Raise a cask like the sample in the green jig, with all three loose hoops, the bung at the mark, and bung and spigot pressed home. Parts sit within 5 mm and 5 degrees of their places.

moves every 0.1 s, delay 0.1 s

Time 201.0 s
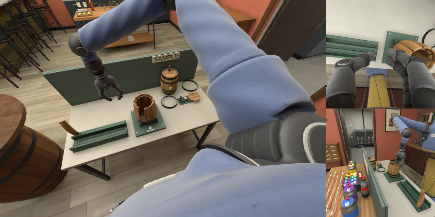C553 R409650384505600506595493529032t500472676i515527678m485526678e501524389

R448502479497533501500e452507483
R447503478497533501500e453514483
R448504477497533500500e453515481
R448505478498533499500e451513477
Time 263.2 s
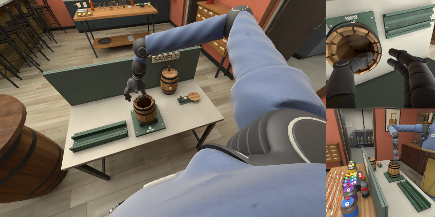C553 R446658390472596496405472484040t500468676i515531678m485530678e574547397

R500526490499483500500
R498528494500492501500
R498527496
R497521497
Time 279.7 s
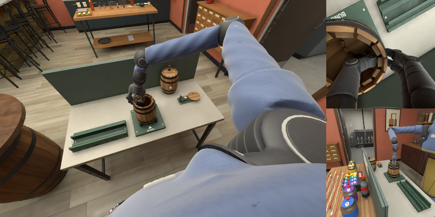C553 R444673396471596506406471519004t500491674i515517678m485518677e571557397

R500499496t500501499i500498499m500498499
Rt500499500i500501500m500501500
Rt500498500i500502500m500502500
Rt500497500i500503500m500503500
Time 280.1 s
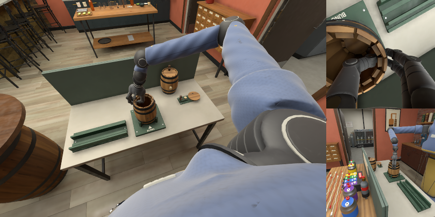C553 R444673396471596506406471519008t500490674i515520678m485521678e571557397

Rt500497500i500503500m500503500
hold
Ri500500499
R500497499t500491501i500502500m500503500
R502491499t500482502i500509500m500510500
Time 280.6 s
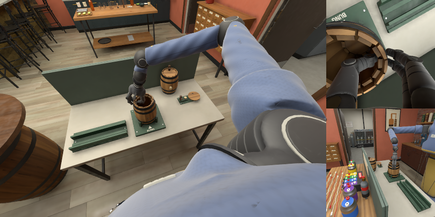C553 R444673396472596506406471519013t500487674i515521678m485523678e571557397

R503483500t500483502m500508500e505489499
R503471500m500505500
R504461501t500495501
R515461507501495498500
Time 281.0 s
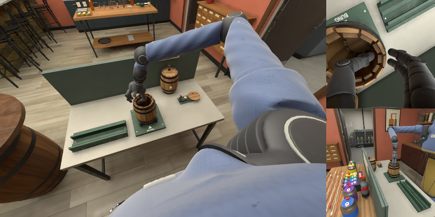C553 R446664396471596506406471519038t500470676i515530678m485531678e574550396

R530468515502489497500t500501500i500498500m500498500e528480492
R541476521503484497500t500503499e535484489
R547484524504480496500t500501500e536489488
R549491525504476495500t500504499i500497499m500498499e533493488
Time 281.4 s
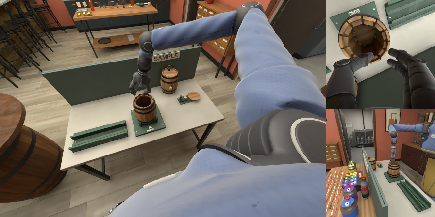C553 R459653403474596505403474501036t500470676i515529678m485529678e588544392

R547495525505474495500t500499500i500500501m500499500e530493488
R548499525505473494500i500501500e529494488
R548502525504473494500t500498501m500500501e526496489
R547506523503473495500e522499490
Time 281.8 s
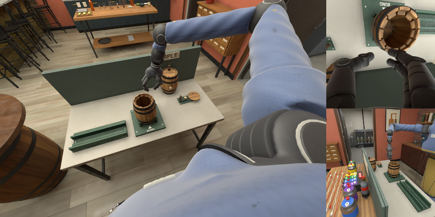C553 R480651414480598502409482463036t500470676i515529678m485528678e600540387

R547509524503472495500
R548514524503472495500
R547516524503472495500
R546519523503472496500e510503495
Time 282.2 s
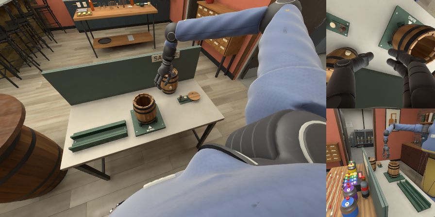C553 R500656425486599498431489429037t500470677i515529678m485528678e608541383

R543520523502472496500i500499500e507502497
R543523522502472496500e502503499
R542526521501472496500
R541528521501472497500
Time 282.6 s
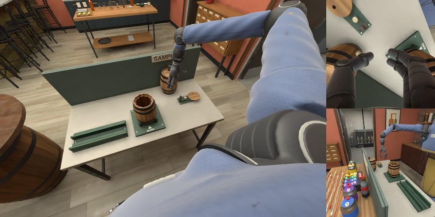C553 R520667435492600496465493407036t500470677i515529678m485528678e610543382

R539530520501472497500
R537533518500473497500
R535536518500474497500e491520506
R532538517500477498500
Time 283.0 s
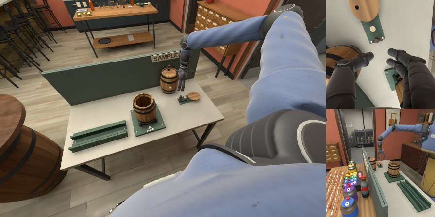C553 R536681444498600493504493400036t500470677i515528678m485528678e609548383

R529538514500481498500
R523531511500485499500
R517522507500490499500
R508510503501495499500e496513503
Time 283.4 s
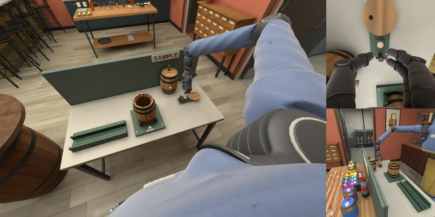C553 R548696450502600491530491405036t500470677i515528678m485528678e605553385

R502502499e498508501
Re498504502
hold
hold
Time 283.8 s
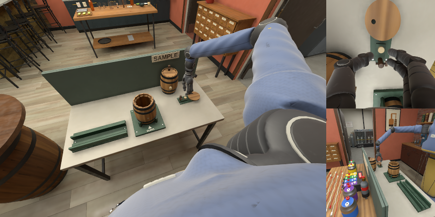C553 R549698451503600492532491406036t500470677i515528678m485528678e606555385

hold
hold
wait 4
R499505496e493502504
R499514494e492507504
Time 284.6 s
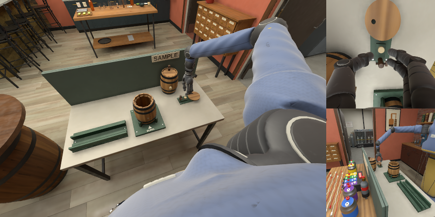C553 R549698451503600492532491406036t500470677i515528678m485528678e605555385

R499521495
R500524496
R500522497500500501500
R500520498
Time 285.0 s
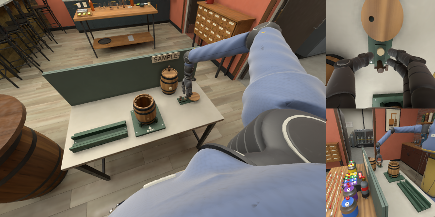C553 R549709450503600492532491406036t500470677i515528678m485528678e603561386

R500515498
R499511498
R499505498
hold
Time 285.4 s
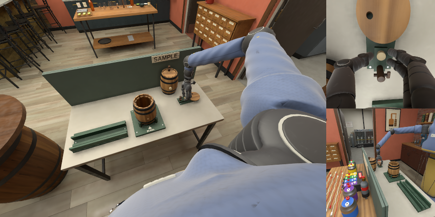C553 R549716449503600491532491406036t500470677i515528678m485528678e601565387

hold
Rt500505500i500496500m500496500
Rt500513500i500488500m500488500
Rm500488500
Rt500505498i500497499m500496499
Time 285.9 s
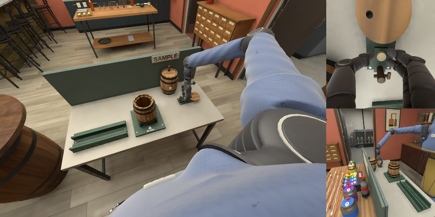C553 R549716450503600492532491406023t500477677i515522678m485522678e601565387

Rt500515493i500488495m500488495
Rt500528486i500479491m500479491
Rt500534482i500473488m500473488
Ri500473488
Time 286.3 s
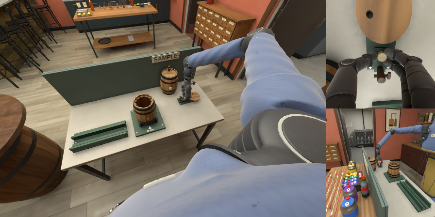C553 R549716450503600492532491406013t500483675i515518677m485518677e601565387

Ri500473488m500474488
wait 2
R500492499
R500485499
R500475498
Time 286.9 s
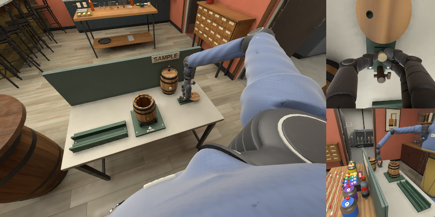C553 R549715450503600492532491406012t500483675i515518677m485517677e602563386

R499467496e506486498
R497462489503503501500e519483492
R494463479506506502500e532485483
R493472463510510504500
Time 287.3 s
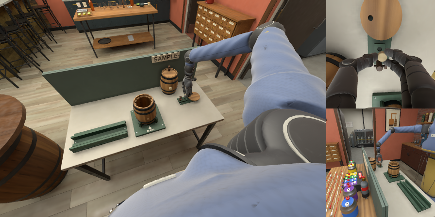C553 R549701447501600495530495405012t500483675i515518677m485517677e613556381

R489482452513514506500
R487487445515516508500
R485487443516516510500
R485487442515516511500
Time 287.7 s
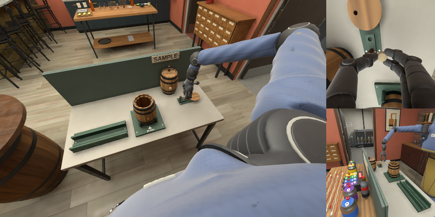C553 R543694428493599516510516402012t500483675i515518677m485517677e635557366

R485488442514516512500
R485488443514515514500
R485489444514515514500
R486490450512513514500
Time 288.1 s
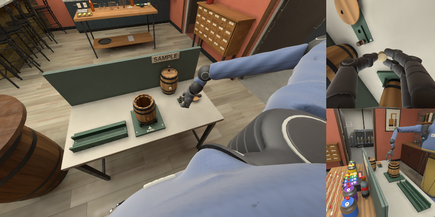C553 R537689405483590539483536408012t500483675i515518677m485517677e649561351

R485491456511511513500
R486493463509509512500
R488495473507507510500
R489497482506505508500
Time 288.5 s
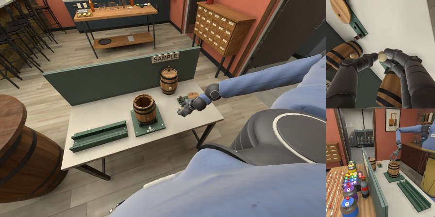C552 R531685389476580555462544419012t500483675i515518677m485517677e654564345

R489498485505504507500
R489497485505504507500e497505504
R490497486505504507500e493510508
R488497488506504507500
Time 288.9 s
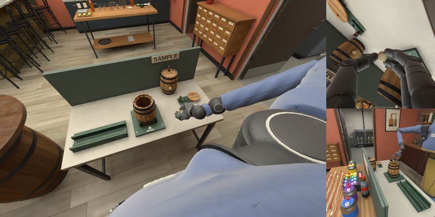C552 R527684383473573562452545425012t500483675i515518677m485517677e652567348

R488499488505503507500
R487498490505503507500
R487498490505504507500e477535517
R488499489506504507500e474542517
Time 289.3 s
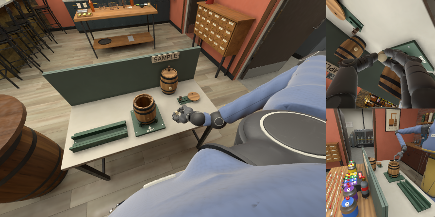C552 R522683378469567568443544430012t500483675i515518677m485517677e644577355

R489500490506504506500
R491500493505503504500
R491499495504502503500
R492499495503502503500
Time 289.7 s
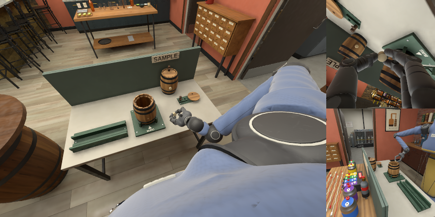C553 R518683375468561572437543435012t500483675i515518677m485517677e635591360

R493499495503502503500
R492499495503502503500e495519498
R491499495503502503500e500521492
R493499495502502503500e503519488
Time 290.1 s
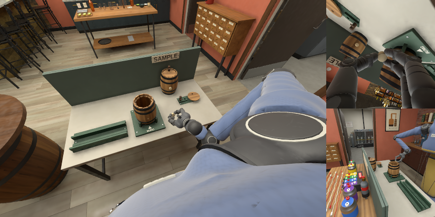C553 R515684374467558575434542438012t500483675i515518677m485517677e632601359

R493499495502501503500e506518485
R492499494503501503500e507521483
R492499494503501503500e508522479
R494498495503502503500e510521478
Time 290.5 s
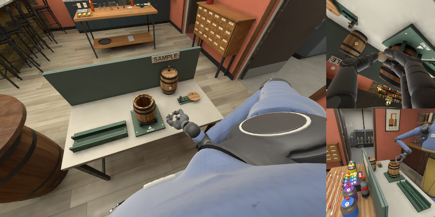C552 R512684372466554577431541440012t500483675i515518677m485517677e633611353

R493499495503502504500e511521477
R490498495503502505500t500531483i500472487m500474488e509523475
R489499494503502505500e507524475
R489499494503502505500e505523476
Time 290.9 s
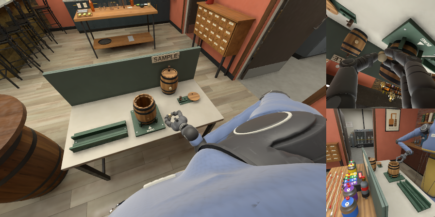C552 R509684371465550579427538444012t500483675i515518677m485517677e635623342

R490499494503502505500e503522478
R490499494503502505500e501520479
R489499494504502505500e501520480
R484499492505502507500e496526475
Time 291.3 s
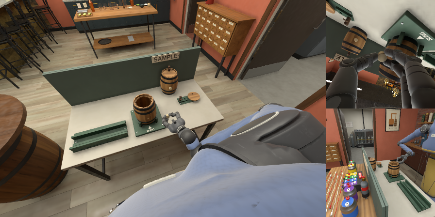C552 R505684369464544582423535447012t500483675i515518677m485517677e635634333

R475500487507503512500e489541465
R467500484509505517500e482551456
R463500482510505519500e478553449
R462499482510504519500e477547446
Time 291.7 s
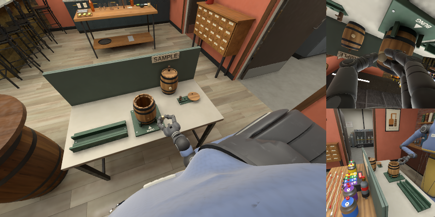C552 R493684365462529588414524455012t500483675i515518677m485517677e627655315

R461500482510502520500e477544444
R463501483509501519500e477537447
R470501486508500516500e480528456
R479500490506500511500e486517469
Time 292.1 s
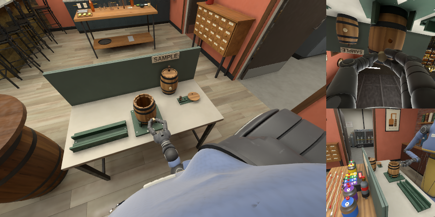C552 R478684359460507592408505460012t500483675i515518677m485517677e616672292

R489500494503499506500e494507485
Re501499498
hold
hold
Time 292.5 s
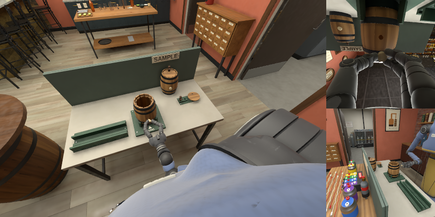C552 R474684357460500592408500460012t500483675i515518677m485517677e614674288

hold
hold
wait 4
R500499499
hold
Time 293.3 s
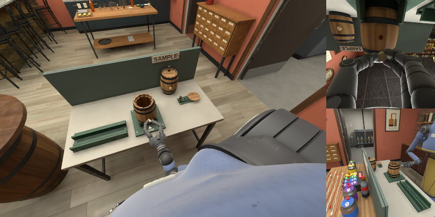C552 R474684357460500592408500460012t500483675i515518677m485517677e615674289

hold
R498508504500501500500e498503490
R496517509e496506480
R495523512500502500500e494509472
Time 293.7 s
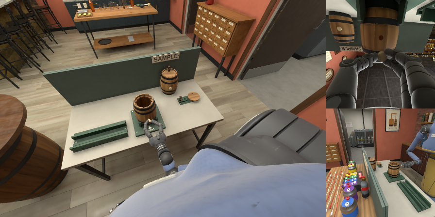C552 R474687358461500592408500461012t500483675i515518677m485517677e613675284

R495523513e493508478
R495516512
R496507512
R497501510
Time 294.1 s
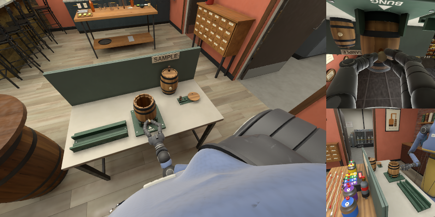C552 R472695364462500592408500462012t500483675i515518677m485517677e610678280

R497499508t500530484
R497498505499500499500
R498497504
R498498504498500499500
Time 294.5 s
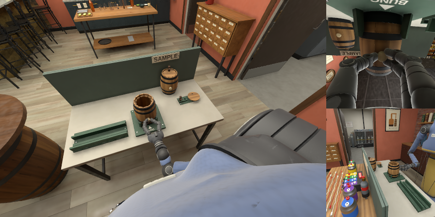C552 R471695368462501592408500462012t500483675i515518677m485517677e609678281

R498498504498500499500
R498498505498500499500
R497498507498500500500
R497498508
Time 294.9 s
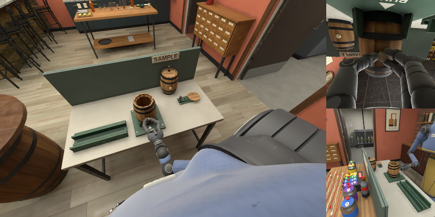C552 R470695370462504592408500462012t500483675i515518677m485517677e609678283

R497498508499500499500
hold
R498499506
R498499506t500531482i500473488
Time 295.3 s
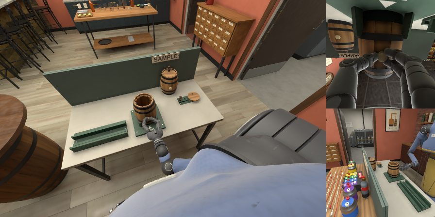C552 R469694371462506592408500462012t500484674i515518677m485517677e609678284

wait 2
R498499507
R497499507
R497499507
hold
R499499504501501501500
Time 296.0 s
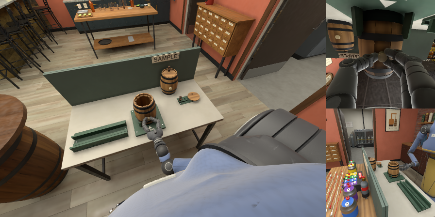C552 R469694371461506592408500461011t500484674i515518677m485518677e609678284

R500500500502501501500
R500500498503500501500
R501500497
R501500495502500501500
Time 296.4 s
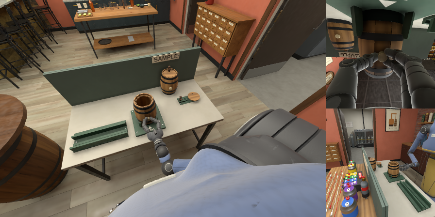C552 R470695370461503592408500461012t500484674i515518677m485518677e609678282

R501500495503501501500
R500500496
hold
R500499498
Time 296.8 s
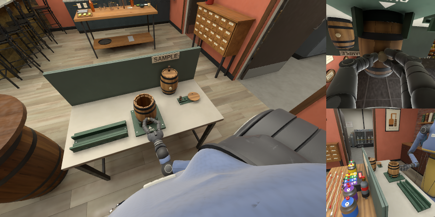C552 R470695369462500593407500462012t500484674i515518677m485517677e609678281

hold
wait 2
R500499496
R499499495
hold
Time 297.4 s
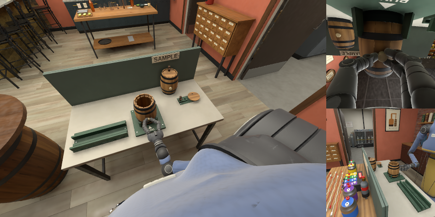C552 R470695368462500593407500462012t500484674i515518677m485518677e609679281

hold
hold
R499499498
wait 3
Rt500516493i500486495m500486495
Rt500499500i500499500m500499500
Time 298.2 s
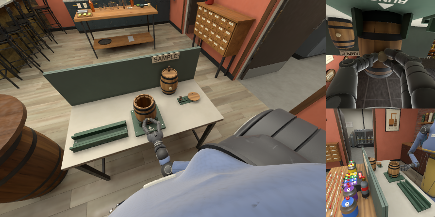C552 R470695368462500593407500462012t500483674i515518677m485518677e608679280

Rt500499500i500501500m500501500
Rt500498500i500503500m500503500
Rt500498500i500504500m500504500
hold
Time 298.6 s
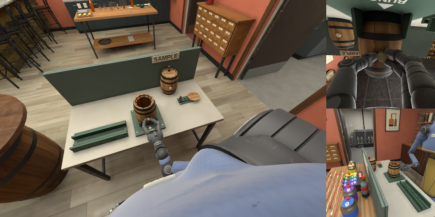C552 R470695368462500593407500462019t500480675i515521677m485521677e608679280

Rt500498500i500503500m500503500
Ri500501500m500501500
Ri500501500m500502500
Rt500497501i500501500m500502500
R501498493t500496501i500502500
R504498484t500496501m500502500
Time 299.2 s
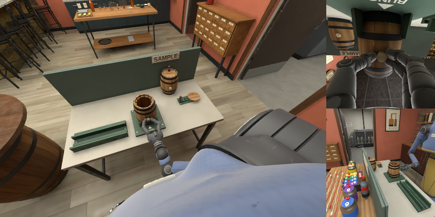C552 R470695368462500593407500462025t500477675i515524677m485524677e609679280

R511497481498500499500t500497501m500502501e514493494
R519495484494500498500i500501501e523487498
R528492493490499496500e533479505
R535489503485499495500e541472513
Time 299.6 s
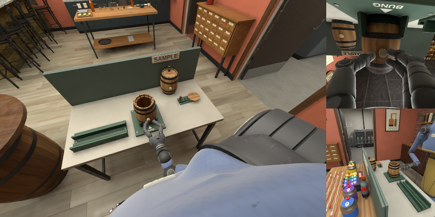C552 R476694362462507592408499462030t500473676i515526678m485526678e617674279

R540488510482500494500t500499500e545465522
R540487513482500494500e544461528
R540487512481500494500e544455534
R541486512481500493500e546450532
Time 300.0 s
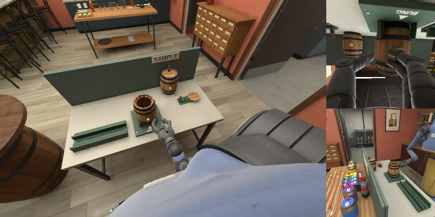C552 R493690366463533587408498461031t500473676i515526678m485526678e635658290

R535488512483500494500e541451523
R525491510487500496500e534455522
R519494508490500497500e528453531
R516495508491499497500e527443543
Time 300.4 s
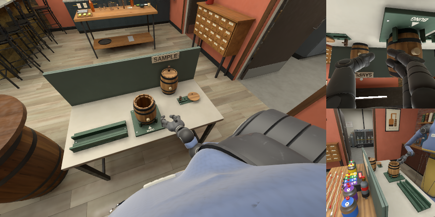C552 R506687371466554577408496462031t500472676i515526678m485526678e648640299

R514495509491499497500e525434550
R513496510492500497500e522429553
R511497510492499497500e517425552
R510498510492499498500e514421550
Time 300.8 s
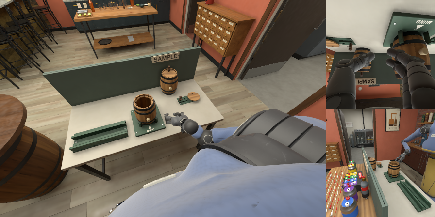C552 R513686375468564570407495463031t500472676i515526678m485526678e656616318

R510498509492499498500e509423546
R512499509492499497500e504430540
R511500510492499497500e501443532
R510501513492499498500e499458523
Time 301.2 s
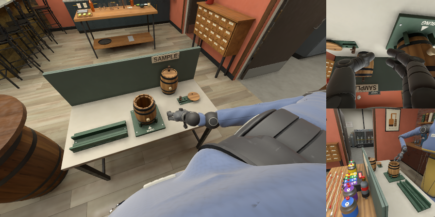C552 R518686380471572564407495463031t500472676i515526678m485526678e658592333

R509502513492499498500
R510501514492500498500
R509501514492500497500
R509502522491499496500
